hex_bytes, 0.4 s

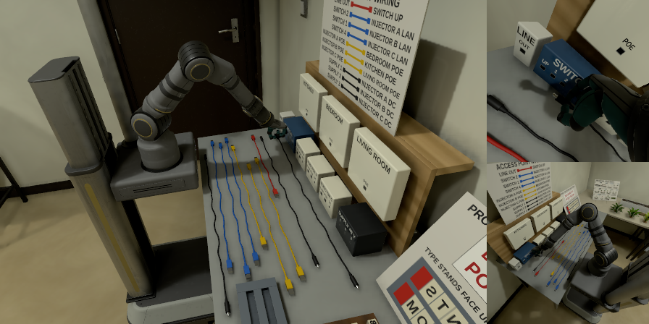R 96 655 1080, -3 99 16, 98 0 19, 2, tips 14 28 90, 16 48 92, 5 38 53. Base. Camera 1455, -4 58 82, 100 7 0

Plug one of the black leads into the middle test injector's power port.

A536D572E7D08008D0FFF800800800800800800800800800800800800
